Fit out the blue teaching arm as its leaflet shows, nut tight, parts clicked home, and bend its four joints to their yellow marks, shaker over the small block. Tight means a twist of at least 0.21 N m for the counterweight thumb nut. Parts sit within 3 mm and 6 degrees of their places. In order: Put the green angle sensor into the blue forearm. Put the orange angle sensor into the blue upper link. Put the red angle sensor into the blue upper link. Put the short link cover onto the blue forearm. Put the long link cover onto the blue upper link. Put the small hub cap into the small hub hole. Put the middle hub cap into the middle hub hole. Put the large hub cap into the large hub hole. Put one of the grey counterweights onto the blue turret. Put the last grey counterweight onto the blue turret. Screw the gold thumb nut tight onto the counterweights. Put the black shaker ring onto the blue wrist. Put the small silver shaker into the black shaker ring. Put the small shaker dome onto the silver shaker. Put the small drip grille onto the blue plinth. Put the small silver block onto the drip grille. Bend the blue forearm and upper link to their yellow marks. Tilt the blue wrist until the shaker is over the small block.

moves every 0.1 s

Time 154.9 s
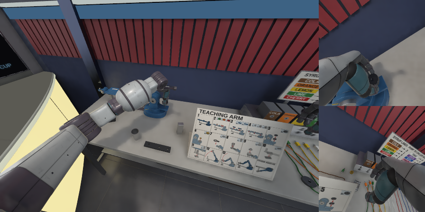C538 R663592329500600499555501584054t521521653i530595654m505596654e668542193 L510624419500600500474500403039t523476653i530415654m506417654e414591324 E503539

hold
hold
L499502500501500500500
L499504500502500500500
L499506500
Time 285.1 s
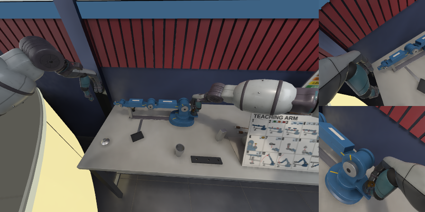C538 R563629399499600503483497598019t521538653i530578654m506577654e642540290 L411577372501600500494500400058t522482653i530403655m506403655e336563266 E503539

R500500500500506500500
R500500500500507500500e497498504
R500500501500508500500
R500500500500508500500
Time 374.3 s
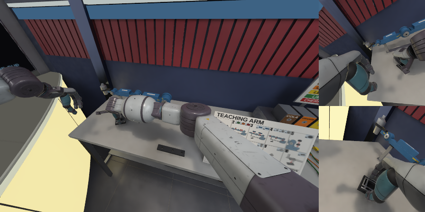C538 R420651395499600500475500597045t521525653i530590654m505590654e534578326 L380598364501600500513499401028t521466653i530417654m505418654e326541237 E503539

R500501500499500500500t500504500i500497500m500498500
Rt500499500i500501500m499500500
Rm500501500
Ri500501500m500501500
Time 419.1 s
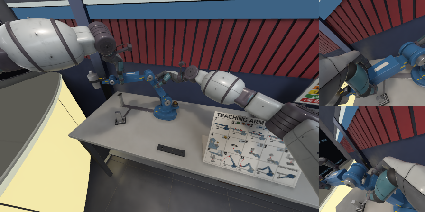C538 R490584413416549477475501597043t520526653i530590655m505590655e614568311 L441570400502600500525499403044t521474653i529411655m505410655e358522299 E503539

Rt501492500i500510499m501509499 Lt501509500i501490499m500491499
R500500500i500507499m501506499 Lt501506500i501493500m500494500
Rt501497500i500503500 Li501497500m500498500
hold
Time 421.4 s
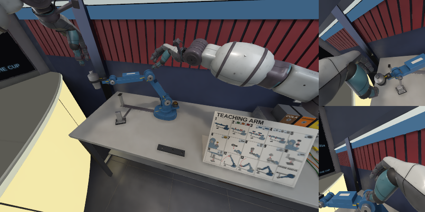C538 R488547410425563520492461592048t522524653i530592654m506592654e623543309 L406537381502600501534500406058t521481653i530403655m505402654e341517274 E503539

R457500480515508495500 L466528482499498500500
R449499476517508494500 L462533479500498500500
R445498474518509494500 L459534478500497501500
R444500473518509493500e453529521 L460535477
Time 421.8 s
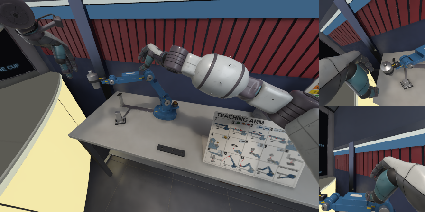C538 R470546401434562543498442581048t522524653i530592654m506592654e610560316 L391549373501600500537500407058t521481653i530403655m505402654e333527259 E503539

R445502473518509493500e449523521 L461535478499498500500
R446502475518509493500e446519520 L462535479500497500500
R445504475517509494500e442518519 L462536479500497500500
R445503474517509494500e439513517 L461536479500497500500
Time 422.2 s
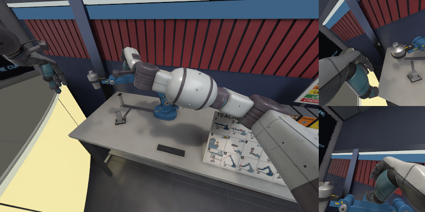C538 R448546391446554565501423564048t522524653i530592654m506592654e588568324 L375564364501600500540500408058t521481653i530403655m505402654e327536242 E503539

R445503474517509493500e438510514 L460536478
R450504477516508493500e442507511 L461535478500498500500
R457505480514507494500e449504508 L462535478500498500500
R466509485512507495500e458505505 L463534479500497501500
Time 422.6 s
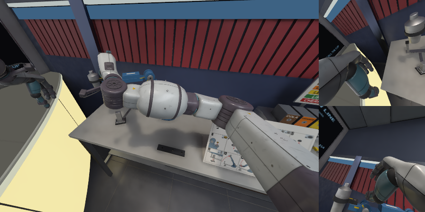C538 R429547382458542581500411546048t522524653i530592654m506592654e566571329 L359579355501600500543499410058t521481653i530403655m505402654e325543226 E503539

R473514488512507495500e465506502 L464533480
R481523492512506495500e474511499 L468530482500498501500
R488528495512506496500e483513497 L473524485500498500500
R495531497510505496500e489514496 L484515491
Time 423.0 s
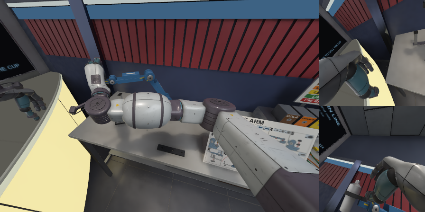C538 R420554379468529590497405530048t522524653i530592654m506592654e554575328 L346591347501600500545499411058t521481653i530403655m505402654e325547213 E503539

R498530499509504497500e493513496 L493506497
R500525502507503497500e495510497
R499518505505503498500e495507498
R498512507e495504499
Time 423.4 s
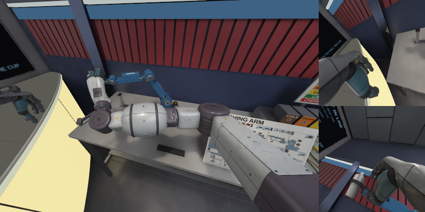C538 R420564379473520594495402519048t522524653i530592654m506592654e551579327 L344592346501600500546499411058t521481653i530403655m505402654e325547211 E503539

R497509509501501499500
R498504508
R499502504
hold
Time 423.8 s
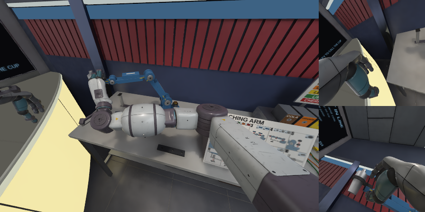C538 R419566382475519595494402518048t522524653i530592654m506592654e551580327 L344592346501600500546499411058t521481653i530403655m505402654e325547211 E503539

hold
R498500507
R497501514
R496503517e497497501
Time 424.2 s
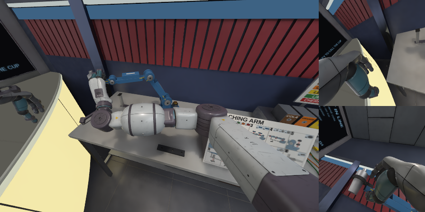C538 R418566385475519595494402519048t522524653i530592654m506592654e550580327 L344592346500600500546500411058t521481653i530403655m505402654e325547211 E503539

R497504515e497496501
R497503514
R497502512
R498501507
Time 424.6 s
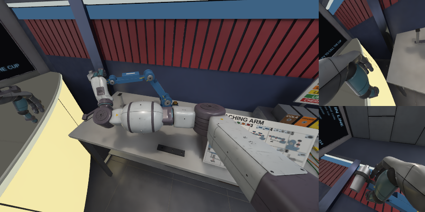C538 R417568391475519595494402519048t522524653i530592654m506592654e548579327 L344592346500600500546499411058t521481653i530403655m505402654e325547211 E503539

hold
R500500500
Rt500503500i500498500m500497500
Rt500505500i500496500m500496500
Rm500496500
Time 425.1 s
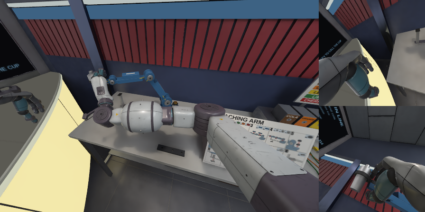C538 R417568391474520595494402519043t522526653i530590654m506590654e548579327 L344592346501600500546499411058t521481653i530403655m505402654e325547211 E503539

Rt500503500i500496500m500496500
Rt500503500i500496500m500496500
Ri500496500m500496500
Rt500503500i500496500m500496500
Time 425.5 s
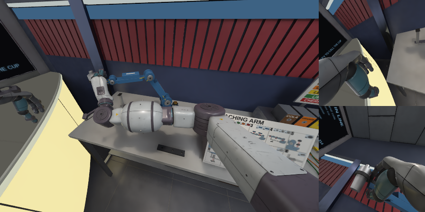C538 R417568391474520595494402519034t522530653i530585654m506585654e548579327 L344592346501600500546499411058t521481653i530403655m505402654e325547211 E503539

Rt499503500i500496500m500496500
Rt499503500i500496500m500496500
Rt500503500i500496500m500501500
Rt500502500i500499500m500499500
Rt501512497i500494498m500496498
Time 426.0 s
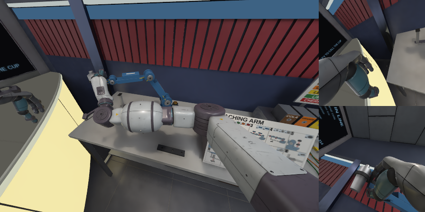C538 R417568391474519595494402519029t521533653i530582655m506582654e548579327 L344592346501600500546499411058t521481653i530403655m505402654e325547211 E503539

Rt502523493i500486495m500492497
Rt503530489i500481493m500490496
Rt503529490
Rt503530490i499481494m501489497
hold
hold
Ri500481494
hold
hold
hold
Rm500490496
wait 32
R500499500499500503500
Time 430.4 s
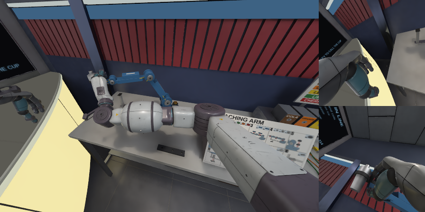C538 R417568391474519595494402518025t522535653i530580654m506580654e548579327 L344592346501600500546499411058t521481653i530403655m505402654e325547211 E503539

R501498500498500505500
R501496500498500508500
R501494500497500510500e496506498
R501494500497500511500t505531489
